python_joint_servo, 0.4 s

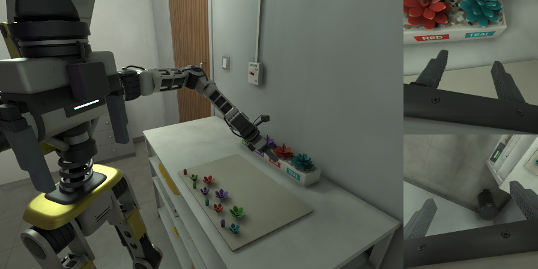R joints 145 48 -114 110 -51 97 -124, 348 -203 450, 0 0 -100, 0 100 0, 110. L joints 86 68 -115 95 -144 48 89, 528 450 126, 58 31 -75, 50 -87 2, 66. Torso joints 468. Base. Camera 583 -373 583, -37 83 -41, 92 38 -5
right.servo_j([2.528, 0.841, -1.982, 1.916, -0.890, 1.695, -2.156])
right.gripper.move(0.110)
left.servo_j([1.493, 1.181, -2.008, 1.665, -2.505, 0.837, 1.558])
left.gripper.move(0.066)
torso.move(0.468)
base.move(0.000, 0.000, 0.000)

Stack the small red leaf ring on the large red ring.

right.servo_j([2.527, 0.842, -1.983, 1.919, -0.892, 1.692, -2.155])
left.servo_j([1.434, 1.207, -2.040, 1.979, -2.607, 1.189, 1.976])
torso.move(0.469)
